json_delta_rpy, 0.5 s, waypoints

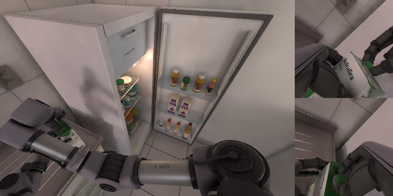R 703 -169 1043, -1 0 -100, 88 -48 -1, 20, tips 14 28 124, 22 62 125, 5 63 124, -12 43 56, -28 40 51. L 706 -156 976, -15 -98 -12, -99 16 0, 84, tips 15 5 125, 25 -93 126, 5 -94 126, -15 -95 122, -37 -89 109. Base. Camera 194 -75 1517, 30 -65 -70, -91 -41 0

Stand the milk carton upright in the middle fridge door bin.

{"right": {"position": {"x": 1.3, "y": 0.3, "z": -3.6}, "rotation": {"roll": -0.3, "pitch": 0.0, "yaw": -42.1}, "grip": 0.05, "thumb": {"thumb_x": 3.0, "thumb_y": 18.0, "thumb_z": -5.0}, "index": {"index_x": 0.1, "index_y": -5.4, "index_z": -1.6}, "middle": {"middle_x": 0.0, "middle_y": -7.8, "middle_z": -2.7}, "ring": {"ring_x": 0.1, "ring_y": 0.0, "ring_z": -0.1}, "little": {"little_x": 0.0, "little_y": 0.0, "little_z": -0.1}}, "left": {"position": {"x": -0.8, "y": 0.1, "z": -2.6}, "rotation": {"roll": 0.0, "pitch": 0.1, "yaw": 0.1}, "grip": 0.71, "thumb": {"thumb_x": -1.1, "thumb_y": -29.6, "thumb_z": 2.2}, "index": {"index_x": 2.0, "index_y": 17.4, "index_z": 0.5}, "middle": {"middle_x": 0.0, "middle_y": 8.5, "middle_z": -1.0}, "ring": {"ring_x": -2.0, "ring_y": 3.7, "ring_z": 0.2}, "little": {"little_x": -1.8, "little_y": 0.7, "little_z": 0.2}}}
